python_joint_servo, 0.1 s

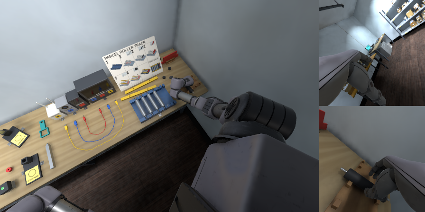R joints -2 26 58 -21 -78 118, 269 -643 50, -11 -22 -97, -39 -89 24, 37, tips 15 21 124, 23 73 125, 5 73 125, -11 40 66, -27 38 59. L joints 20 10 80 -54 -109 75, 436 495 297, -26 37 -89, 11 -91 -41, 96, tips 15 12 123, 26 -105 124, 5 -106 125, -16 -106 122, -40 -102 103. Torso joints 636. Base. Head -60 68. Camera 189 -49 924, 19 -32 -93, -87 -50 0
right.servo_j([-0.028, 0.455, 1.012, -0.375, -1.355, 2.060])
right.gripper.move(0.037)
right.move_thumb(0.015, 0.021, 0.124)
right.move_index(0.023, 0.073, 0.125)
right.move_middle(0.005, 0.073, 0.125)
right.move_ring(-0.011, 0.040, 0.066)
right.move_little(-0.027, 0.038, 0.059)
left.servo_j([0.350, 0.176, 1.394, -0.950, -1.898, 1.318])
left.gripper.move(0.096)
left.move_thumb(0.015, 0.012, 0.123)
left.move_index(0.026, -0.105, 0.124)
left.move_middle(0.005, -0.106, 0.125)
left.move_ring(-0.016, -0.106, 0.122)
left.move_little(-0.040, -0.102, 0.103)
torso.move(0.636)
base.move(0.000, 0.000, 0.000)
head.move(-1.047, 1.186)

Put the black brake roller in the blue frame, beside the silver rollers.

right.servo_j([0.008, 0.436, 0.918, -0.406, -1.297, 2.084])
right.move_index(0.023, 0.072, 0.125)
right.move_ring(-0.011, 0.040, 0.065)
